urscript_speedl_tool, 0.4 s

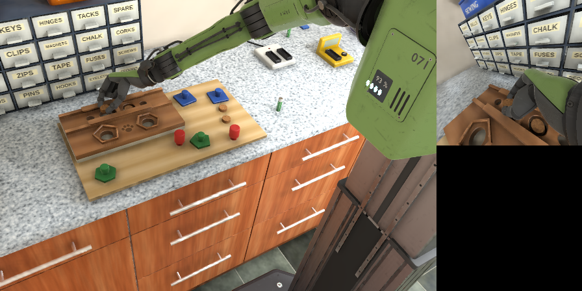R -260 746 862, -47 69 -55, -76 0 65, 9, tips 16 30 124, 15 65 126, 7 44 66, -10 42 59. Base. Camera 1722, 6 71 70, 100 -8 0

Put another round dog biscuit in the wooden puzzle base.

speedl(in_tool([-0.001, 0.001, 0.000, 0.00, 0.00, 0.00]), a=5)
rq_move(210)
set_thumb([0.000, -0.017, 0.000])
set_index([0.000, 0.017, 0.001])
set_middle([0.000, -0.002, 0.005])
set_ring([0.000, -0.002, 0.005])
set_base([0.000, 0.000, 0.000])
